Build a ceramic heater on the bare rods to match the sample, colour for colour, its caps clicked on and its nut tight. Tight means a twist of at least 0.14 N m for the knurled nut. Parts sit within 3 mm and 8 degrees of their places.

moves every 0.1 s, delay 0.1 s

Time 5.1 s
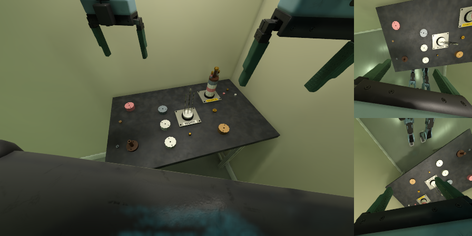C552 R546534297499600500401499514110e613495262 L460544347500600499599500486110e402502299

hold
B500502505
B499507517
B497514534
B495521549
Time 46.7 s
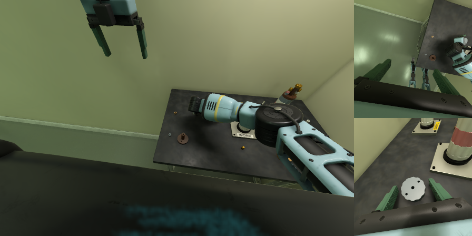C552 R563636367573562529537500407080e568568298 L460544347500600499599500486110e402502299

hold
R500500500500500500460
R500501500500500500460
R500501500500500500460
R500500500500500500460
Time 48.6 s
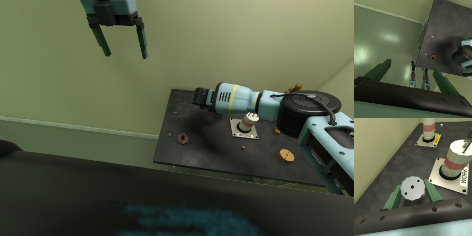C552 R568614365570562536545501411056e584553298 L460544347500600499599500486110e402502299

R519448491500491500500e539462489
R521449490500491500500
R524452488500490500500
R530456486500489500500
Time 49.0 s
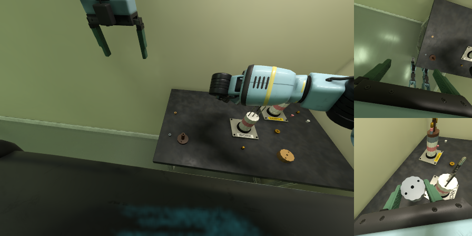C552 R575595361564562545556501417056e597541293 L460544347500600499599500486110e402502298

R535463484500490500500
R535474483500491499500
R532484484500492499500
R524493487499495500500e524494475
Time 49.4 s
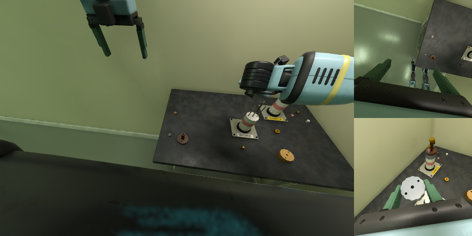C552 R591580353557562555569501428056e620532276 L460544347500600499599500486110e402502299

R514497492500497500500
R506499497500499500500
hold
hold
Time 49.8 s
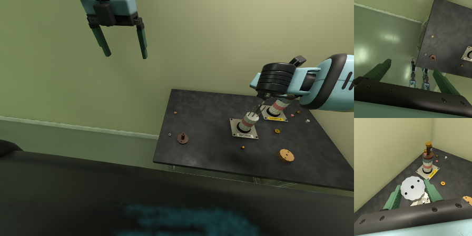C552 R595580351555562556571501429056e624531272 L460544347500600499599500486110e402502299

hold
R499500496
R498500492
R497500486
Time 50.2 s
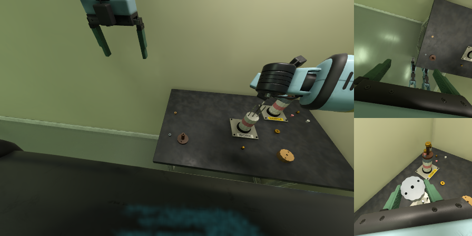C552 R595580349555562556571501429056e624531272 L460544347500600499599500486110e402502299

R495501482
R495503485
R497506490
R499508495
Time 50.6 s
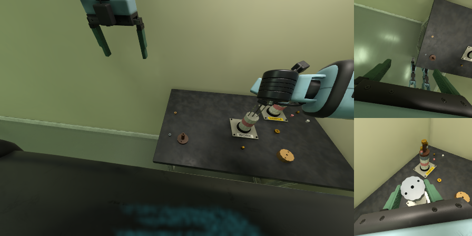C552 R593581343555562556571501429056e626532270 L460544347500600499599500486110e402502299

R500508498
R500508499
R499508499
R499507500
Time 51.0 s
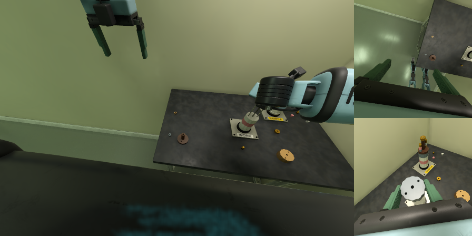C552 R593585342555562556571501429056e626533271 L460544347500600499599500486110e402502299

R500507500
R500507500
R500506500
R500503500
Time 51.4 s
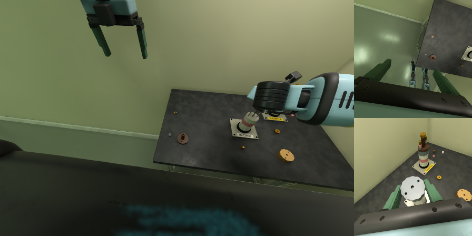C552 R593587343555562556571501429056e625535271 L460544347500600499599500486110e402502299

hold
hold
R500503500e499498501
R500508500e500500501
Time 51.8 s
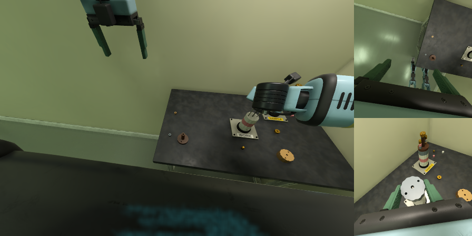C552 R593588343555562556571501429056e625535271 L460544347500600499599500486110e402502299

R499512500e499504502
R500517499e498508503
R500524500e498511504
R500531500e497515505
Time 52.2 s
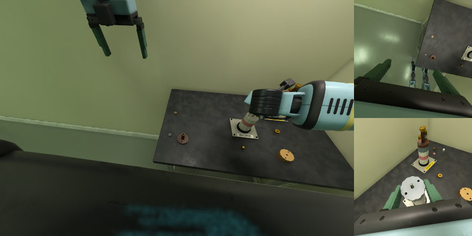C552 R593594343555562556571501429056e625536272 L460544347500600499599500486110e402502299

R500526500e497513504
R500520499e498509503
R499515499
R500510500500499500514
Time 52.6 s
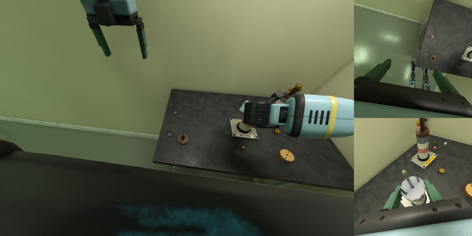C552 R593605342555562556571501429056e623542274 L460544347500600499599500486110e402502298

R500504500
R500502500
hold
hold
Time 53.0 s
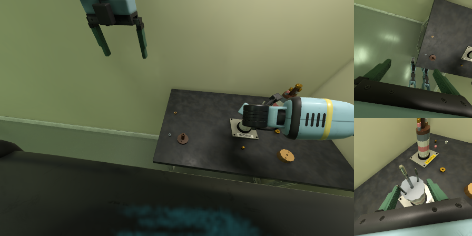C552 R593607342555562556571501430070e623543274 L460544347500600499599500486110e402502298

hold
R496496495
R490492490
R481486483
R471484478498500501474
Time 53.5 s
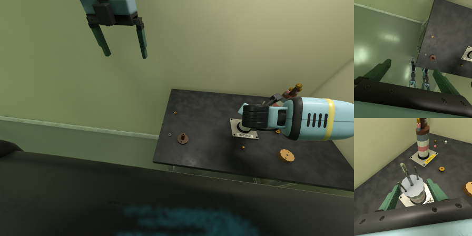C552 R590605339555562556571501430070e623542275 L460544347500600499599500486110e402502298

R461491481494500505500e486495514
R452501487490499509500e479498520
R443507492487498513500e474502523
R438511493484497515500e471506523
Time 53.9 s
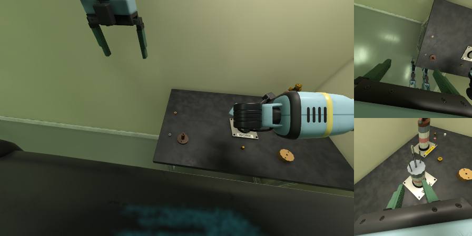C552 R571602332547573550572501431044e614542283 L460544347500600499599500486110e402502299

R436512493483497515500e469508522
R436512493484497515500e467511521
R435512493483497515500e466513519
R435510493483497515500e465514517
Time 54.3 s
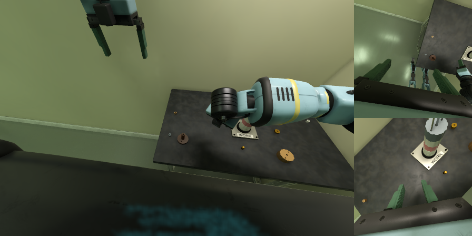C552 R543608329527591531575501434044e600546292 L460544347500600499599500486110e402502299

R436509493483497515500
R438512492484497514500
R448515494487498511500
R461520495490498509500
